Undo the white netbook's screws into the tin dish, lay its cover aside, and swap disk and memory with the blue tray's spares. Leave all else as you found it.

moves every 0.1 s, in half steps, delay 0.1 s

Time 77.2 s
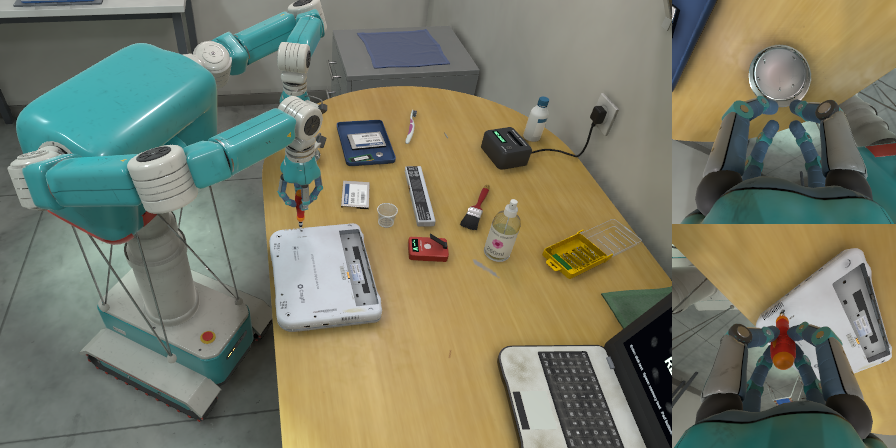C544 R491700475501600499537499407016t500484622i514500622m500514622r484500622e436646429 L485709555500600500513500401022t500518623i518500623m500483623r482500623e491662627

R498502499501384498500t501530477i461506464m505462466r538508467e503518493
R497502501501386498500t501530477i461506464m504460463r538508467
R499502502500386500500t501530477i461506464m504460461r538508467
R499502502498386499500t501530477i461506464m504460462r538508467e503514499
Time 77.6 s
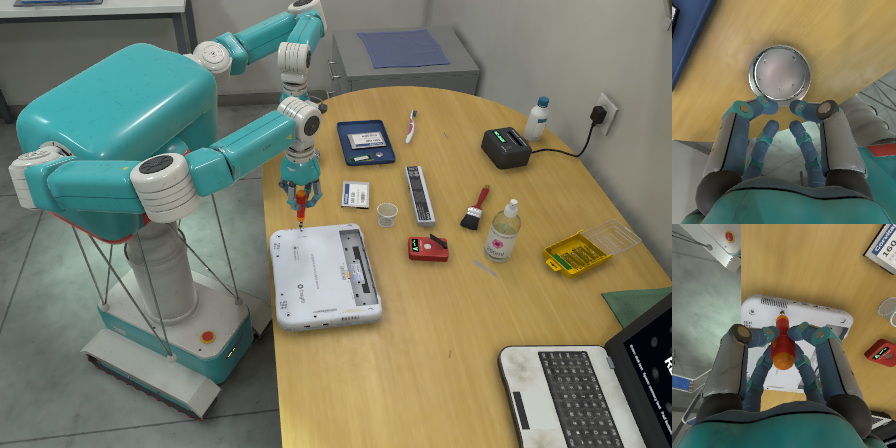C544 R491700475501600500594499465016t500485622i514500622m500515622r484500622e436650427 L485709555500600500513500401022t500518623i518500623m500482623r482500623e491662627

R499502502499384497500t501530477i461506464m504460463r538508467
R497502501501384498500t501530477i461506464m504460463r538508467
R498502499500386500500t501530477i461506464m504460463r538508467e503512499
R498502499498386499500t501530477i461506464m504460463r538508467
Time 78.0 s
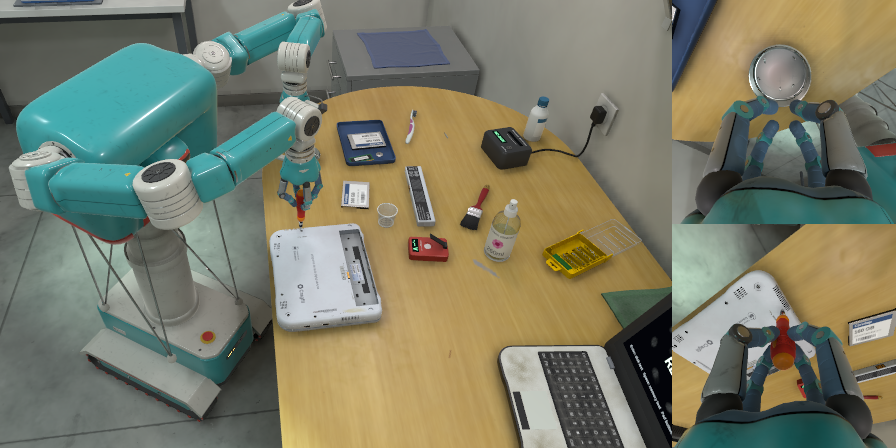C544 R491700475501600501589499546016t500485622i514500622m500515622r484500622e437653426 L485709555500600500513500401022t500518623i518500623m500483623r482500623e491662627

R497502501499384497500t501530477i461506465m504460463r538508467
R497502501501384498500t501530477i461507465m504460463r538508466
R498502499501384498500t501530477i461507465m504460463r538508466e503510499
R498502499499386497500t501530477i461507465m504460463r538508466
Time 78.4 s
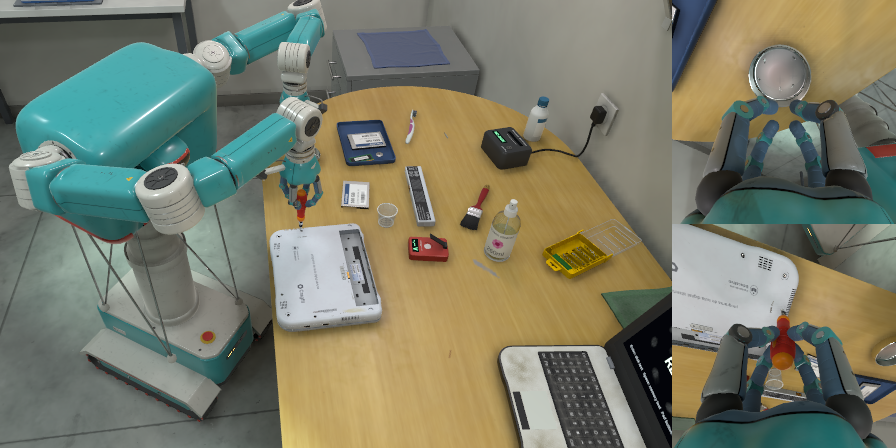C544 R491700475500600502526498597016t500485622i514500622m500515622r484500622e438656426 L485709555500600500513500401022t500518623i518500623m500482623r482500623e491662627

R498500499499386497500t501530477i461507465m504460463r538508466
R498500499498386499500t501530477i461507465m504461463r538508466
R501502498499386497500t501530477i461507464m504461463r538508466e505506504
R500502500501384498500t501530477i461507464m504461463r538508466
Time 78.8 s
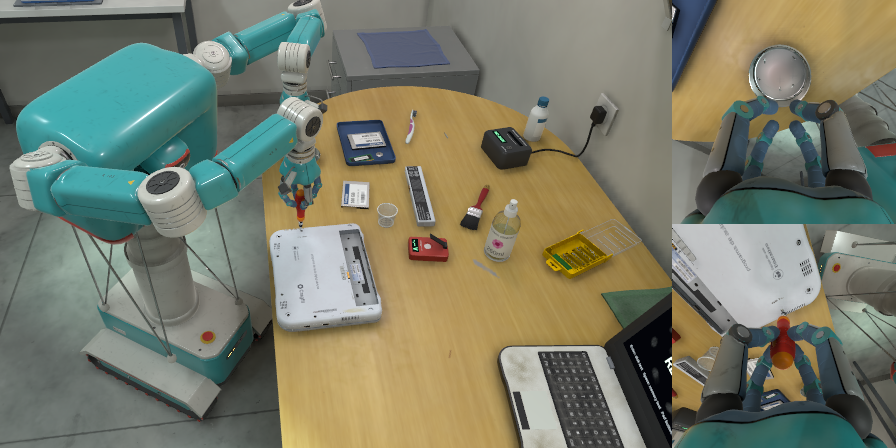C544 R491700475499600501447499585016t500485622i514500622m500515622r484500622e438657427 L485709555500600500513500401022t500518623i518500623m500482623r482500623e491662627

R498500499501386498500t501530477i461507465m505461465r538508466
R500500500499384497500t501530477i461507465m505461465r538508466
R500500500499384497500t501530477i461507465m504461465r538508467e503504503
R500500500501386498500t501530477i461507465m504461465r538508467
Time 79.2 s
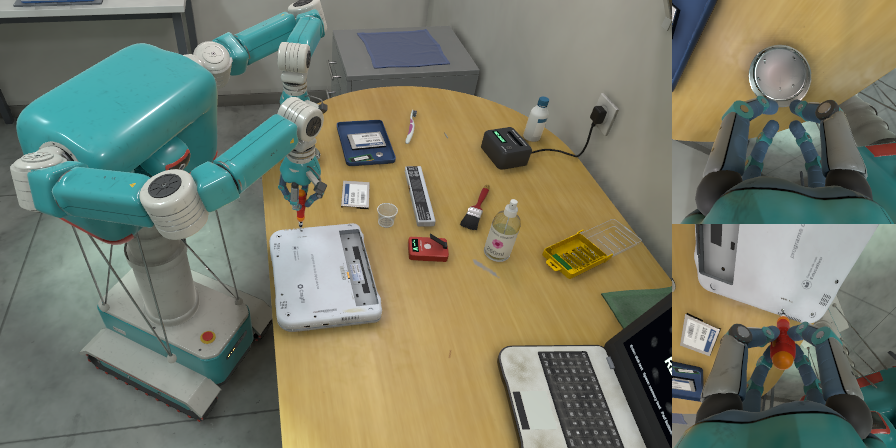C544 R491700475499600500402499517016t500484622i514500622m500514622r484500622e439659427 L485709555500600500513500401022t500518623i518500623m500482623r482500623e491662627

R501500498501384498500t501530477i461507464m504461465r538508467
R501500498501410498500t501530477i461507464m504461465r538508467
R500496500498456499500t501529477i461507464m504461464r538508466
R497494501498488499500t501529477i461507464m504461464r538508467
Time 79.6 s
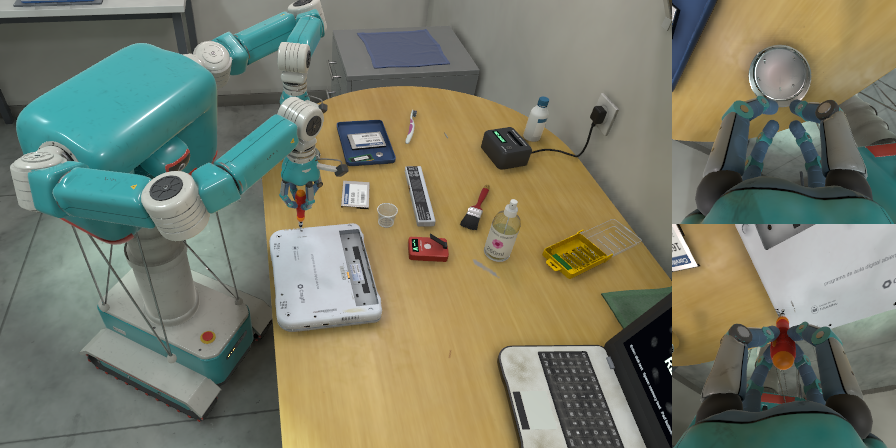C544 R491700475499600500417499444016t500484622i514500622m500514622r484500622e439660427 L485709555500600500513500401022t500518623i518500623m500482623r482500623e491662627

R497490501t501528479i462507467m505463467r536509470
R500488500t501523485i468508476m506468477r530510479
R500486500t501522486i469508478m506469477r529510481
R497484501t501523486i469508477m505465472r529510480
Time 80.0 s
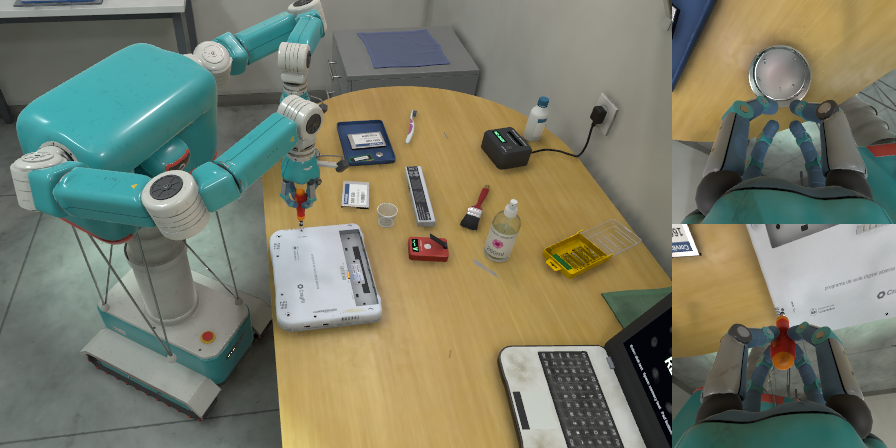C544 R491699475499600499420499440017t500484622i514500622m500515622r484500622e439660427 L485709555500600500513500401022t500518623i518500623m500483623r482500623e491662627

R497484501t501523485i469508477m505464470r529510480
R498486499i469508477m505464471r529510480
Rt501523485i469508477m505465471r529510480
Rt501523485i469508477m505465471r529510480
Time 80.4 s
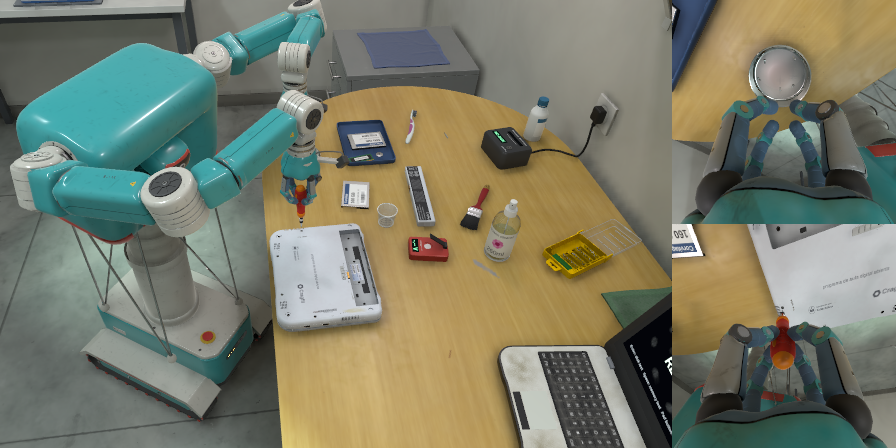C544 R491696475499600499420499440017t500484622i514500622m500514622r484500622e439658428 L485709555500600500513500401022t500518623i518500623m500483623r482500623e491662627

Rt501523485i469508477m505465471r529510480
Rt501523485i469508477m505465471r529510480
Rt501523485i469508477m505465471r529510480
Rt501523485i469508477m505465471r529510480
R499498502t501523485i469508477m505465471r529510480
Rt501523485i469508477m505465471r529510480
Rt501523485i469508477m505465471r529510480
R497498501t501523485i469508477m505465471r529510480
Rt501523485i469508477m505465471r529510480
R498498499500508500500t501523485i469508477m505465471r529510480
R498500499500546500500t501523485i469508477m505465471r529510480e497492497
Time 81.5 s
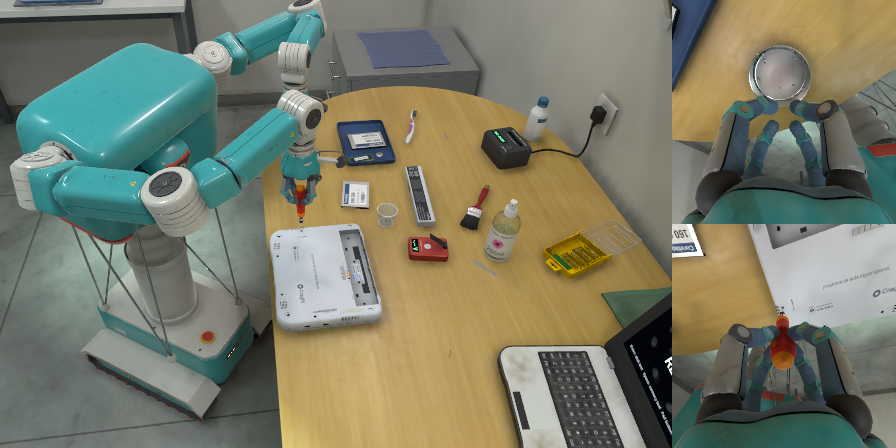C544 R491697475499600499420499440017t500484622i514500622m500514622r484500622e439658428 L485709555500600500513500401022t500518623i518500623m500482623r482500623e491662627

R497502501500586500500t501523485i469508477m505465471r529510480
R497500503500608500500t501523485i469508477m505465471r529510480
R499500504499612502500t501524484i467507475m505463469r531509478
R499500502499612502500t501527481i464507470m505461464r534509473e498494499
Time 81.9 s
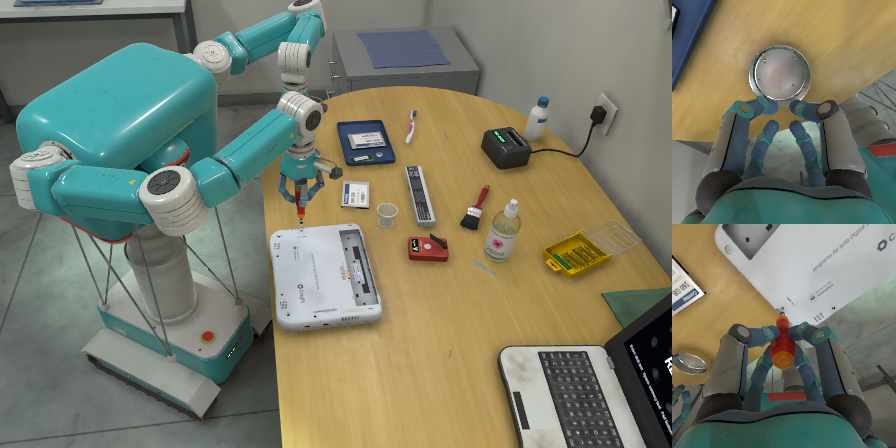C544 R491697475499600500401499488017t500484622i514500622m500514622r484500622e438657427 L485709555500600500513500401022t500518623i518500623m500483623r482500623e491662627

R499498502500610500500t501529477i461506465m504459458r537508468
R497496501500612500500t501530476i460506463m504458457r539508466
R497498501499612502500t501530476i460506463m504460461r539508466e497492497
R499500502499612502500t501530476i460506463m505461464r539508466
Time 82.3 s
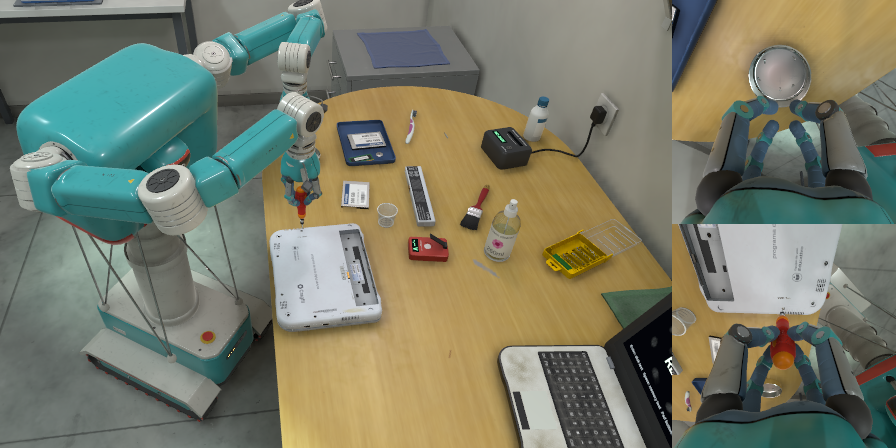C544 R491698475499600501424499566016t500484622i514500622m500514622r484500622e438656427 L485709555500600500513500401022t500518623i518500623m500483623r482500623e491662627

R499498502500612500500t501530477i460506463m505461464r539508466
R499500502500612500500i460506463m504460462r539508466e496488499
R499498502499612502500i460506463m504460461r539508466
R499496502499612502500t501530477i461506463m504460462r539508466
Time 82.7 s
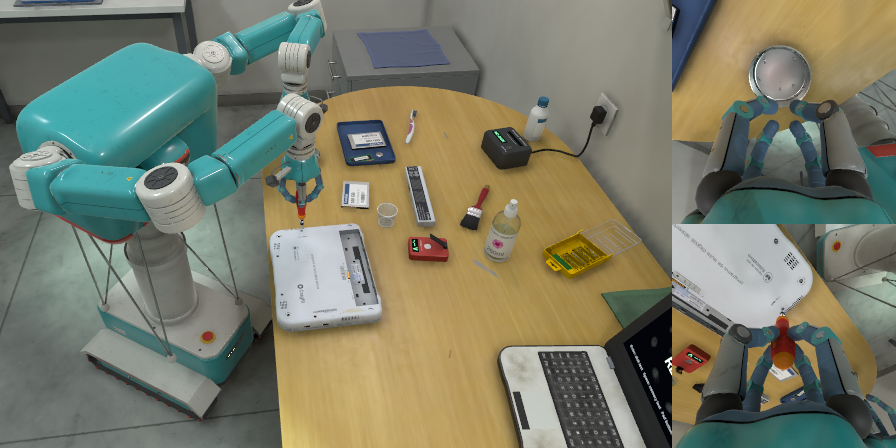C544 R491698475500600501498499600016t500485622i514500622m500515622r484500622e438654427 L485709555500600500513500401022t500518623i518500623m500483623r482500623e491662627

R499498502500612500500i461506463m505460462r539508466
R500498500500612500500t501530477i460506463m505460463r539508466e494486498
R498498499499612502500t501530477i460506463m504460463r539508466
R497498501499612502500t501530477i460506463m504460462r539508466
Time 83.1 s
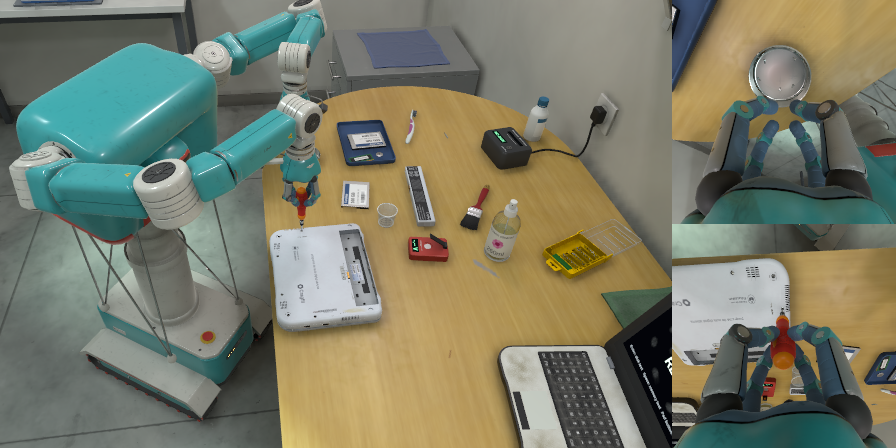C544 R491698475501600501572499569016t500485622i514500622m500515622r484500622e437652427 L485709555500600500513500401022t500518623i518500623m500483623r482500623e491662627

R500500500499610502500t501530477i461506463m504460462r539508466
R500500500500612500500t501530477i461506463m504460462r539508466e499486504
R497498501500612500500t501530477i460506463m504460462r539508466
R497496501500612500500t501530477i460506463m504460462r539508466
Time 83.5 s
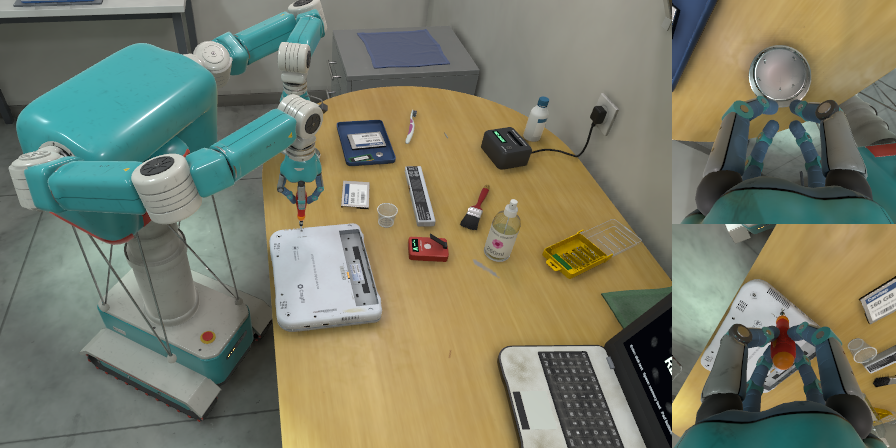C544 R492699475501600500600499494016t500485622i514500622m500515622r484500622e436650427 L485709555500600500513500401022t500518623i518500623m500483623r482500623e491662627

R498500499499612502500t501530477i460506463m504460462r539508466e498486506
R498500499499612502500t501530477i461506463m504460462r539508466
R498498499500612500500t501530477i461506463m504460462r539508466
R497498501500612500500t501530477i460506463m504460462r539508466e496484505
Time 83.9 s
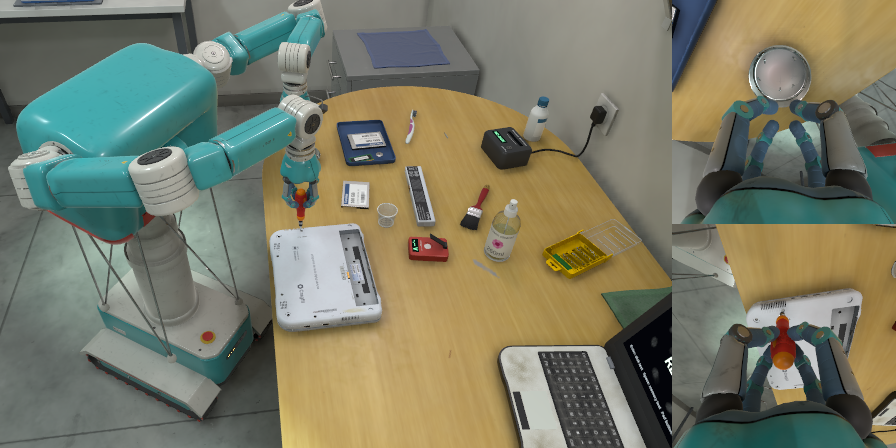C544 R491699475501600499562499422016t500485622i514500622m500515622r484500622e436646428 L485709555500600500513500401022t500518623i518500623m500482623r482500623e491662627

R497498501499612502500t501530477i460506463m504460462r539508466
R497498501499612502500t501530477i460506463m504460462r539508466
R497502501498604499500t501530477i461506463m504460462r539508466e497484507
R498504499498566499500t501530477i461506464m505460463r539508466
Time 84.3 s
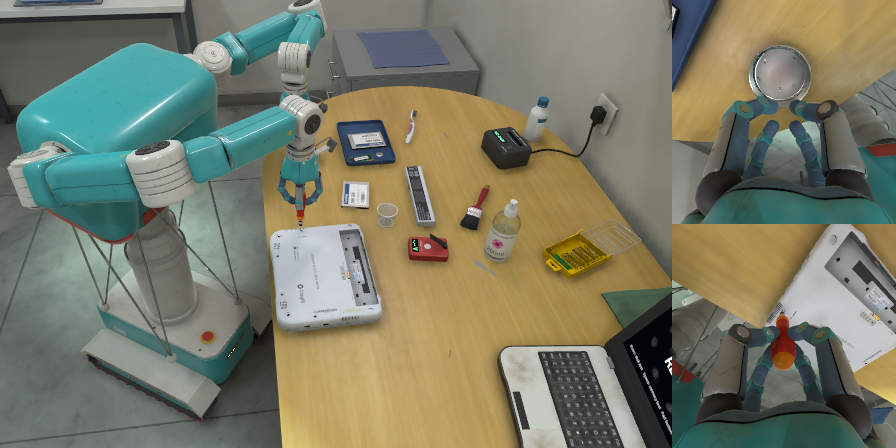C544 R491699475500600499485499401016t500485622i514500622m500515622r484500622e435644430 L485709555500600500513500401022t500518623i518500623m500483623r482500623e491662627

R497508501500518500500t501530477i461506463m505460463r538508466
R500508500502458501500t501529477i461506463m505460463r538508466
R500508500500412500500t501529477i461507464m505461463r538508466
R500508500500390500500t501529477i461507465m505460463r538508466e505520493
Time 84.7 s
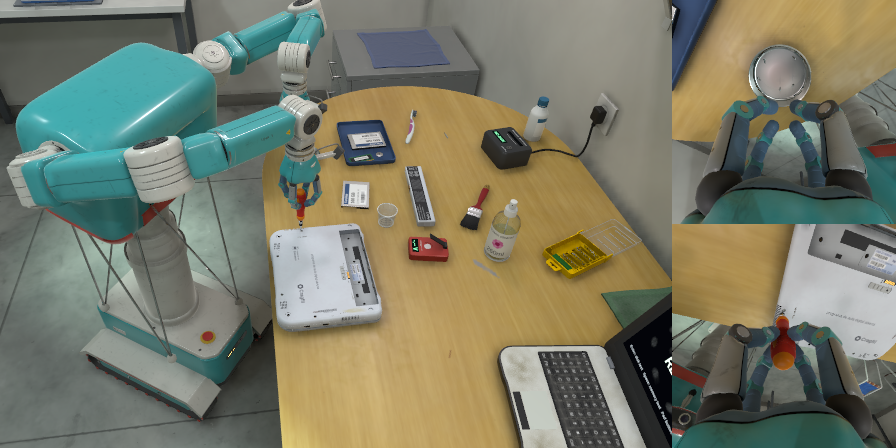C544 R491700475500600499469499405016t500485621i514500622m500515622r484500622e435643430 L485709555500600500513500401022t500518623i518500623m500483623r482500623e491662627

R497508501500386500500t501529477i461507465m505460463r538508466e505520493
R500508500500384500500t501529477i461507465m505461464r538508467e503520493
R500506500500384500500t501529477i461507465m505461464r538508466
R498506499500384500500t501529478i461507465m505461464r538508467
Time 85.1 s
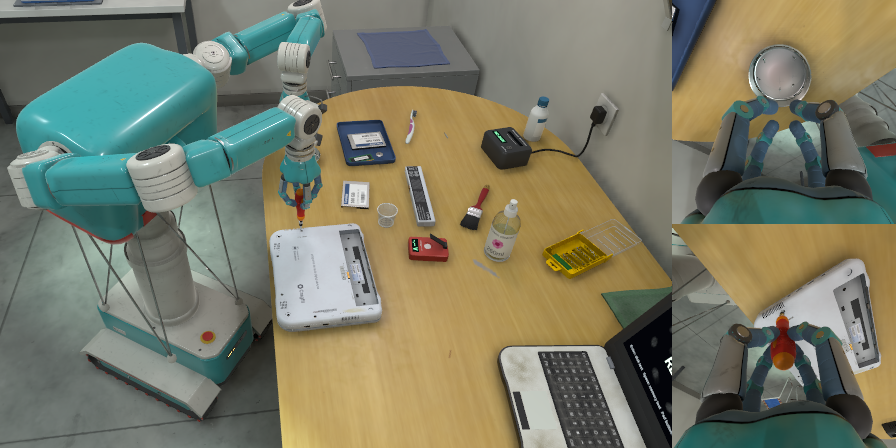C544 R492700475501600500547499412016t500485621i514500622m500515622r484500622e436646428 L485709555500600500513500401022t500518623i518500623m500482623r482500623e491662627

R497506501500386500500t501529478i461507465m505460463r538508467
R497504501501384498500t501529478i461507464m504460463r538508467e504516495
R497502501501386498500t501529478i461507465m505460463r538508467
R498502499499384497500t501529478i461507465m505461464r538508467
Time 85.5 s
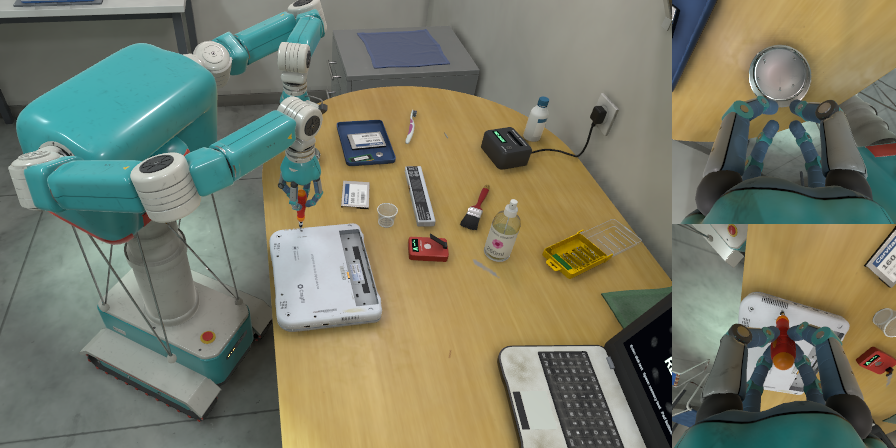C544 R491700475501600500597499475016t500485621i514500622m500515622r484500622e436650427 L485709555500600500513500401022t500518623i518500623m500482623r482500623e491662627

R500502500498386499500i461507465m505461463r538508466
R499502502498386499500t501529478i461507465m505460463r538508467e504512501
R497502501500384500500t501529478i462507466m505460463r538509467
R498502499500386500500t501529478i462507466m505460463r538509467
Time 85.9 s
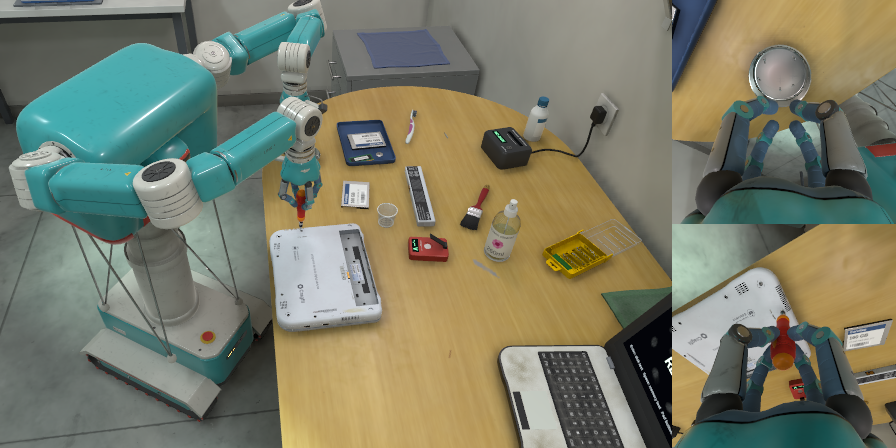C544 R491700475501600501584499555016t500485621i514500622m500515622r484500622e437653427 L485709555500600500513500401022t500518623i518500623m500483623r482500623e491662627

R498502499501388498500t501529478i461507465m505461464r538509467
R498502499499386497500t501529478i461507465m505461464r538509467e503510499
R498502499499384497500t501529478i461507466m505460463r538509467
R498502499499384497500t501529478i462507466m505460463r538509467
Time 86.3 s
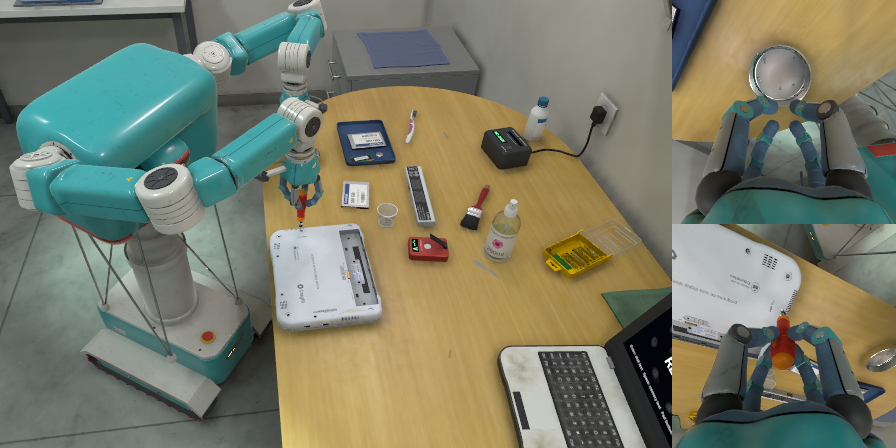C544 R491700475500600502516498599016t500485621i514500622m500515622r484500622e438655426 L485709555500600500513500401022t500518623i518500623m500483623r482500623e491662627

R499502497501386498500t501529478i461507466m505461464r538509467e503512499
R501502498499386497500t501529478i461507465m505461464r538509467
R500502500499386497500t501529478i461507465m505461464r538509467
R500502500499386497500t501529478i461507465m505461464r538509467e502508501
